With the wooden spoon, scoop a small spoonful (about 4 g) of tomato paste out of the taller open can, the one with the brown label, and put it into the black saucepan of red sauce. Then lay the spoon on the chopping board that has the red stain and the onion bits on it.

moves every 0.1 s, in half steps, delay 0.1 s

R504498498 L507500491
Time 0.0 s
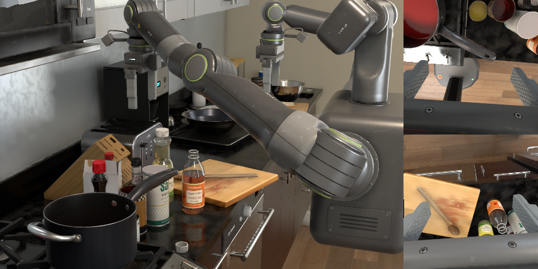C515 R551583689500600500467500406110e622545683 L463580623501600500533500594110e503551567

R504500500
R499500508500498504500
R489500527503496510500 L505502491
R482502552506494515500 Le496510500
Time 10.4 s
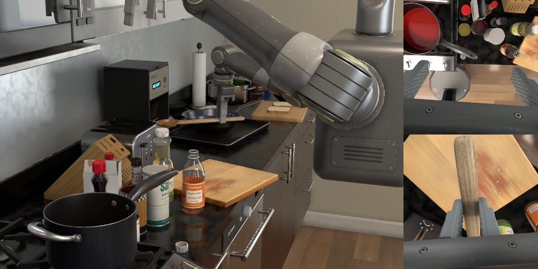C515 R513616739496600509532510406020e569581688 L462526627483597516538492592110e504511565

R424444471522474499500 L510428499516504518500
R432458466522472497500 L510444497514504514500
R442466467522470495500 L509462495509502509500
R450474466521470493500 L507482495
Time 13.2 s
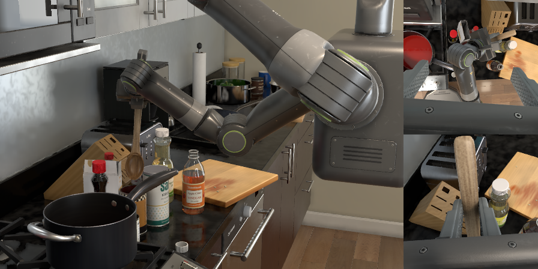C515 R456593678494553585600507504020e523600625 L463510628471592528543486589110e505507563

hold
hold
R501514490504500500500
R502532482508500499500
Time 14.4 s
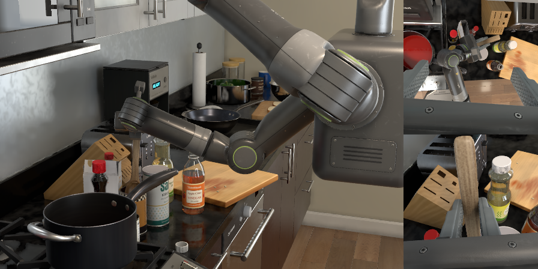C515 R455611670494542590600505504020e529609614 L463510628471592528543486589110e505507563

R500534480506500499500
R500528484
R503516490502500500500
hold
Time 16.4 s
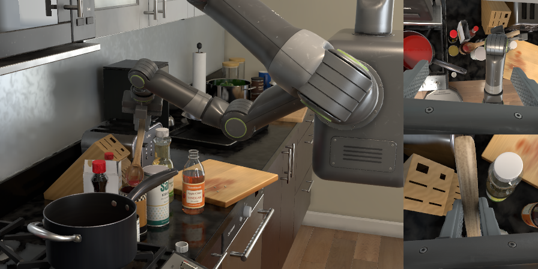C515 R456615694492586550600510499020e527594648 L463510628471592528543486589110e505508563

R503518522464500502500
R504510518464500502500
R503492512464500502500
R505476507466500502500
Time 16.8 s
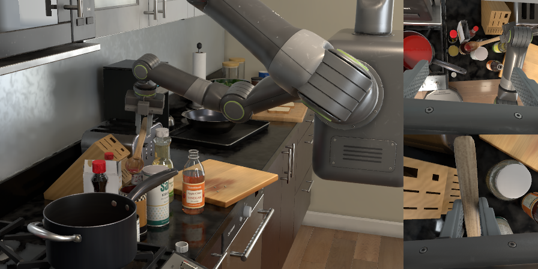C515 R457619700491597521599510495020e527580660 L463510628471592528543486589110e505508563

R504476502480500502500
hold
hold
R505498493
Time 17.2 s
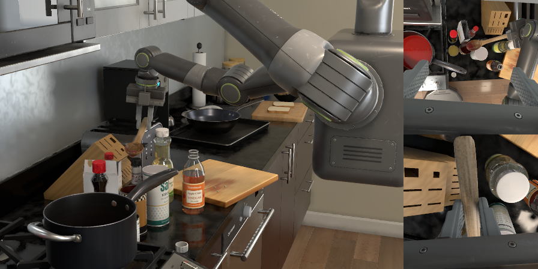C515 R457616702490599509599510494020e527574662 L463510628471592528543486589110e505508563

hold
hold
hold
hold
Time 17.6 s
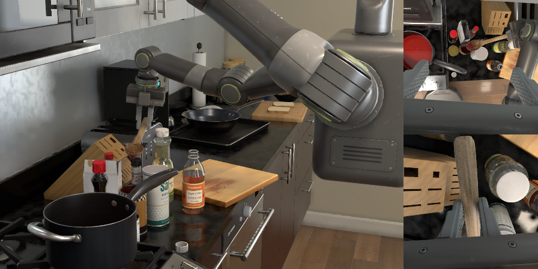C515 R457616702490599509599510494020e527575662 L463510628471592528542486589110e505508563

hold
hold
hold
hold
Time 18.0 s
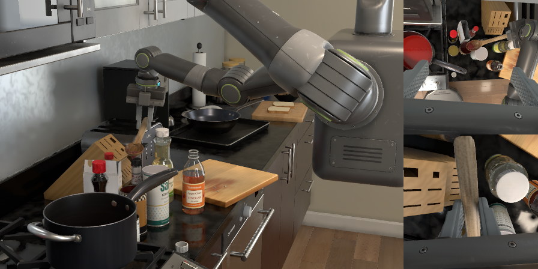C515 R457616702490599509599510494020e527575662 L463510628471592528543486589110e505508563

hold
hold
hold
hold
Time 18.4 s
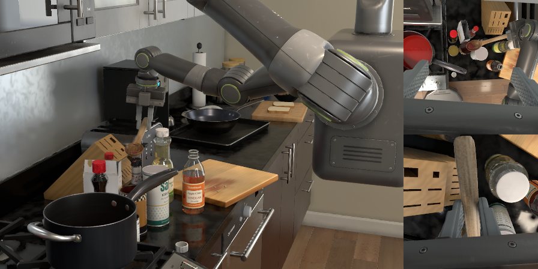C515 R457616702490599509599510494020e527575662 L463510628471592528543486589110e505508563

hold
hold
hold
hold
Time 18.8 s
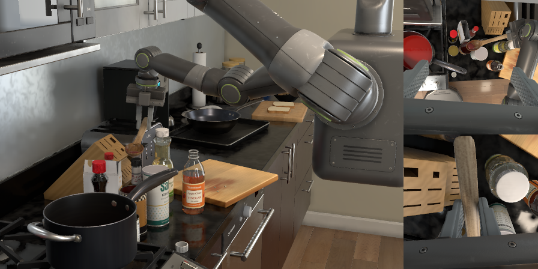C515 R457616702490599509599510494020e527575662 L463510628471592528543486589110e505508563

hold
hold
hold
hold
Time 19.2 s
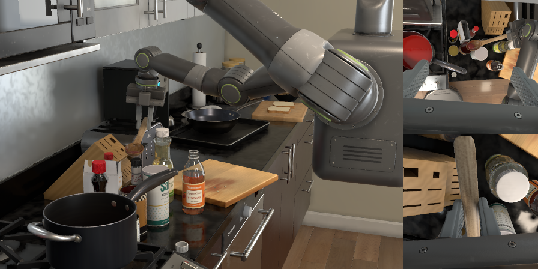C515 R457616702490599509599510494020e527575662 L463510628471592528543486589110e505508563

hold
hold
hold
hold
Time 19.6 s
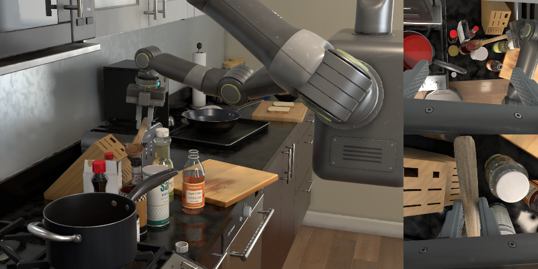C515 R457616702490599509599510494020e527575662 L463510628471592528543486589110e505508563

hold
hold
hold
hold
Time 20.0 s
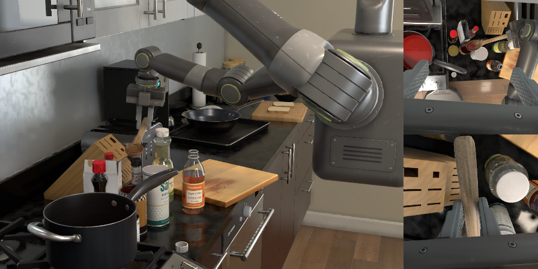C515 R457616702490599509599510494020e527575662 L463510628471592528543486589110e505508563

hold
hold
hold
hold
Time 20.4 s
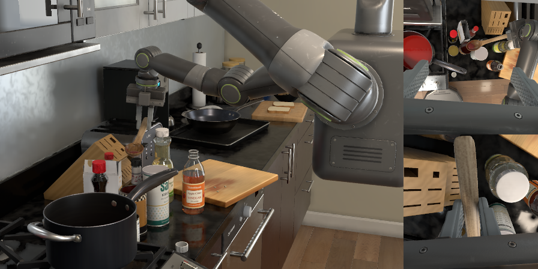C515 R457616702490599509599510494020e527575662 L463510628471592528543486589110e505508563

hold
hold
hold
hold
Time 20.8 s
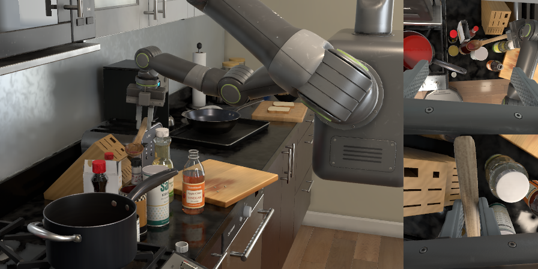C515 R457616702490599509599510494020e527575662 L463510628471592528543486589110e505508563

hold
hold
hold
hold
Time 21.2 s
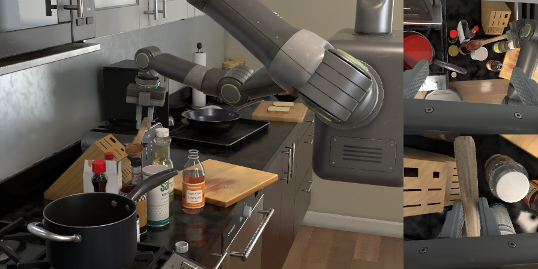C515 R457616702490599509599510494020e527575662 L463510628471592528543486589110e505508563

hold
hold
hold
hold
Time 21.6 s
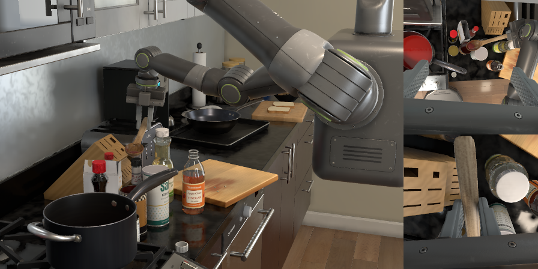C515 R457616702490599509599510494020e527575662 L463510628471592528543486589110e505508563

hold
hold
hold
hold
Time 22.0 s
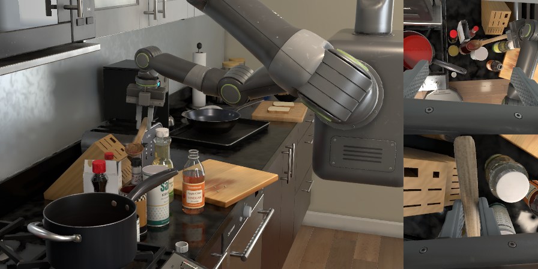C515 R457616702490599509599510494020e527575662 L463510628471592528543486589110e505508563

hold
hold
hold
hold
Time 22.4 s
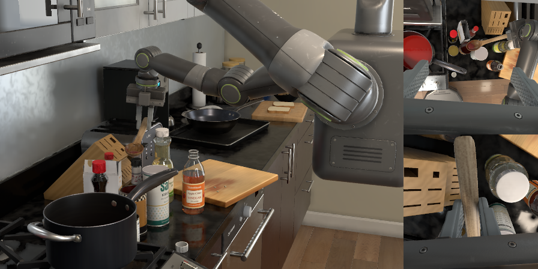C515 R457616702490599509599510494020e527575662 L463510628471592528543486589110e505508563

hold
hold
hold
hold
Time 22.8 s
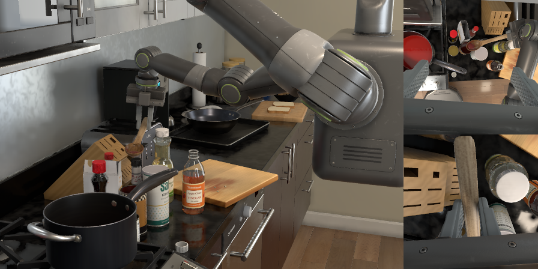C515 R457616702490599509599510494020e527575662 L463510628471592528543486589110e505508563

hold
hold
hold
hold
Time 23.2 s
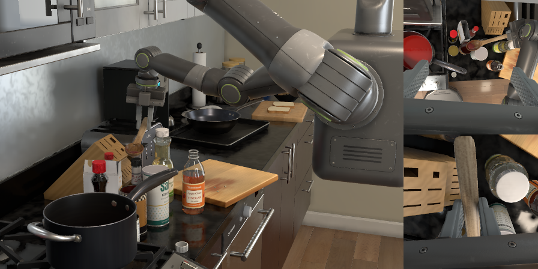C515 R457616702490599509599510494020e527575662 L463510628471592528543486589110e505508563

hold
hold
hold
hold
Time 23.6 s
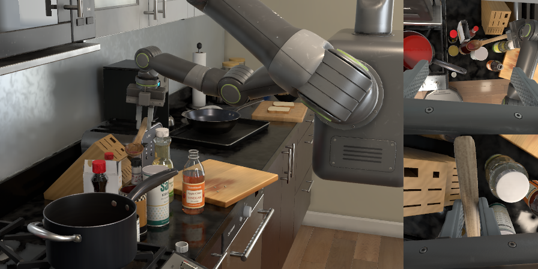C515 R457616702490599509599510494020e527575662 L463510628471592528543486589110e505508563

hold
hold
hold
hold
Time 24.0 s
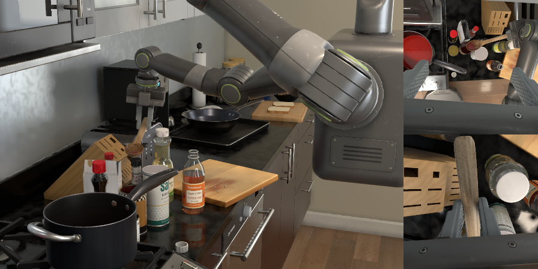C515 R457616702490599509599510494020e527575662 L463510628471592528543486589110e505508563

hold
hold
hold
hold
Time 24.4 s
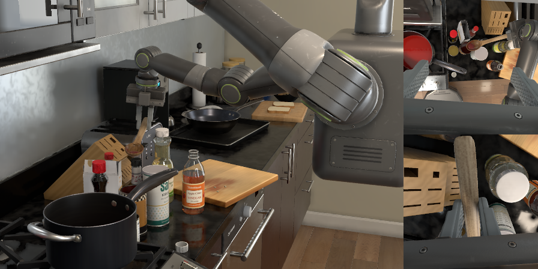C515 R457616702490599509599510494020e527575662 L463510628471592528543486589110e505508563

hold
hold
hold
hold
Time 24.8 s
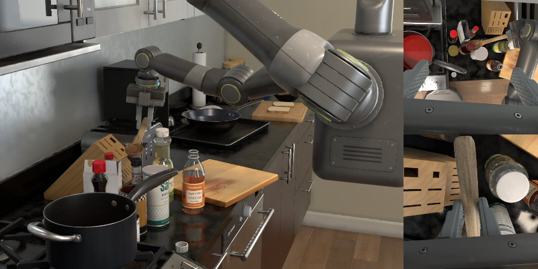C515 R457616702490599509599510494020e527575662 L463510628471592528543486589110e505508563

hold
hold
hold
hold
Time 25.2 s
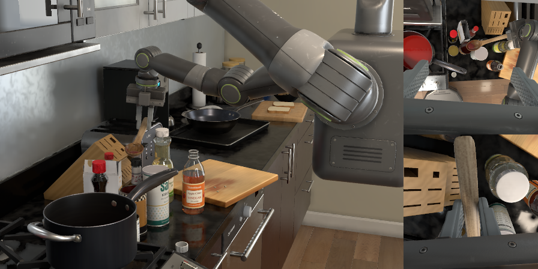C515 R457616702490599509599510494020e527575662 L463510628471592528543486589110e505508563

hold
hold
hold
hold
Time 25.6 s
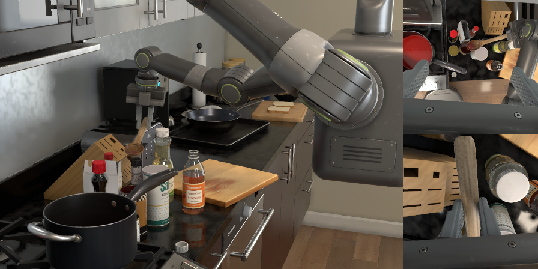C515 R457616702490599509599510494020e527575662 L463510628471592528543486589110e505508563

hold
hold
hold
hold
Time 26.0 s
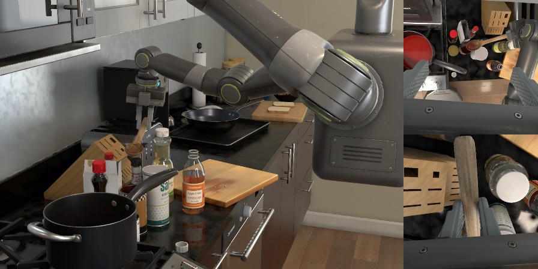C515 R457616702490599509599510494020e527575662 L463510628471592528543486589110e505508563

hold
hold
hold
R491486471
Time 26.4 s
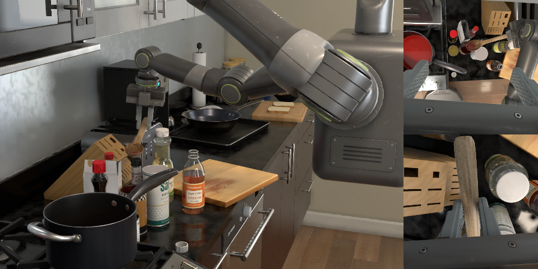C515 R457616702490599509599510494020e527575662 L463510628471592528543486589110e505508563

R478476446
R469474429500500502500
R467478421
R468482419
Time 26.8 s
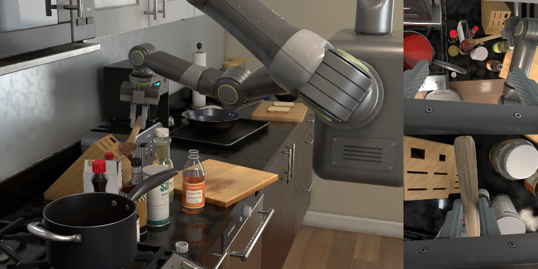C515 R452613693490599509599511494020e524575658 L463510628471592528543486589110e505508563

R472486419500498500500
R478494418500496500500
R484500417502494500500
R488506415504494500500
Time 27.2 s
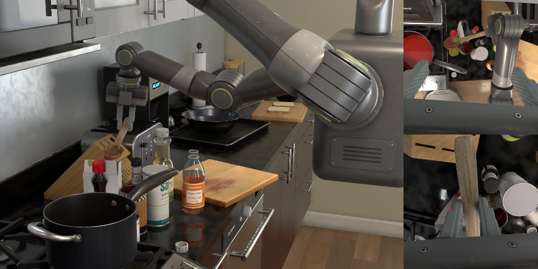C515 R445611675489599509599511495020e519576648 L463510628471592528542486589110e505508563

R492508412502492498500
R496510412502490498500
R500510413504488500500
R498510416502484502500
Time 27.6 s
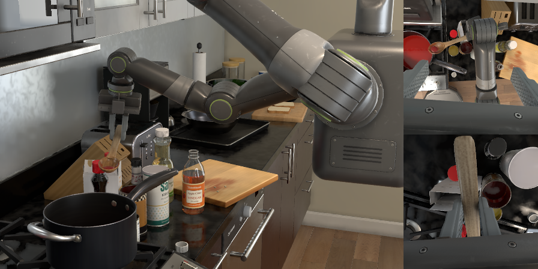C515 R442613657490599511599510502020e516583638 L463510628471592528543486589110e505507563

R494506416502480504500
R490504417503474508500
R483500421501472512500
R474500437502470516500
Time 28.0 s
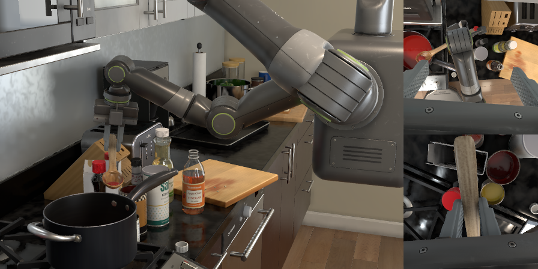C515 R440615638485598511598513518020e516589626 L463510628471592528542486589110e505507563

R468500451502470518500
R467502464502474520500
R471504473500478520500
R480504482500484516500
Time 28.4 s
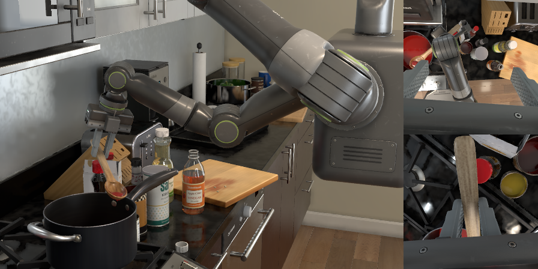C515 R433615627470595508589525538020e517593619 L463510628471592528543486589110e505507563

R488500487501490512500
R495498493501494506500
hold
hold
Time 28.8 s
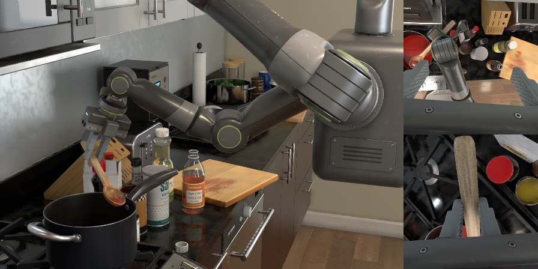C515 R429616625461592506582532546020e518595618 L463510628471592528543486589110e505507563

R504498498
hold
hold
R504500498
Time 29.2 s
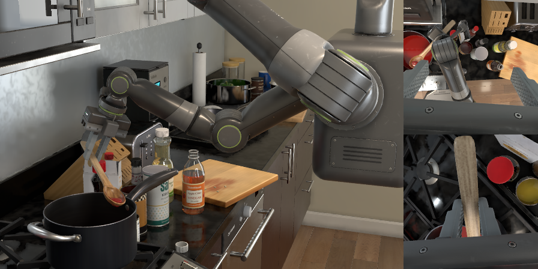C515 R429616625461592505582532546020e518595619 L463510628471592528543486589110e505507563

hold
hold
hold
hold
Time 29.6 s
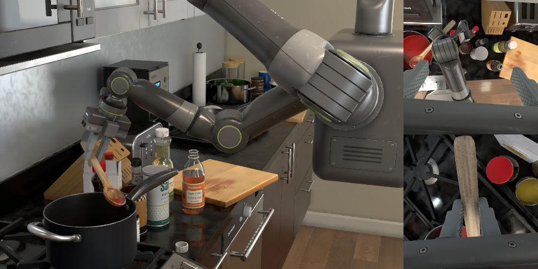C515 R429617625461592505582532546020e518595619 L463510628471592528543486589110e505507563

hold
hold
hold
hold
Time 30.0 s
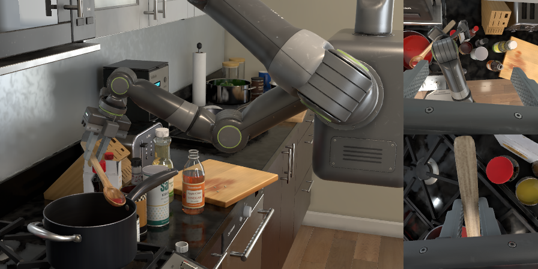C515 R429617625461592505582532546020e518595619 L463510628471592528543486589110e505507563

hold
hold
hold
hold
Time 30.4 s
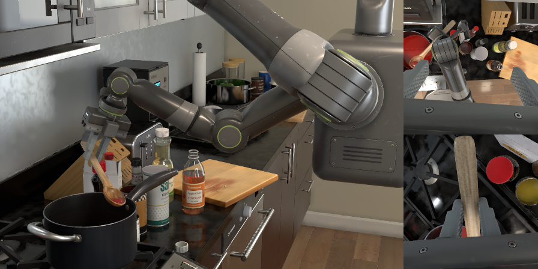C515 R429616625461592505582532546020e518595619 L463510628471592528543486589110e505507563

hold
R490502487499490512500
R477508477497482527500
R477508475496480531500
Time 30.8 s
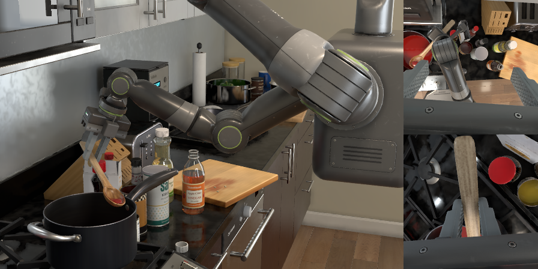C515 R428617624457590504580535549020e519596618 L463510628471592528543486589110e505507563

R481504474496480531500
R483502476496480533500
R485500478498482532500
R489496479498482532500
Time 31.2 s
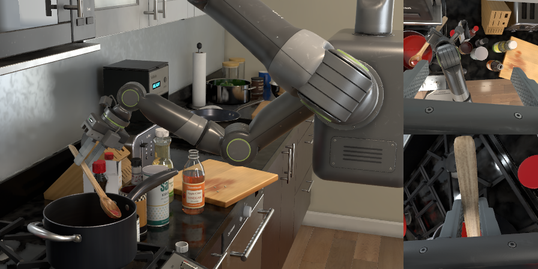C515 R422619618435576492558556559020e527607617 L463510628471592528543486589110e505507563

R491492479500482532500
R494488483502484532500
R496486482502486534500
R500484484504488536500
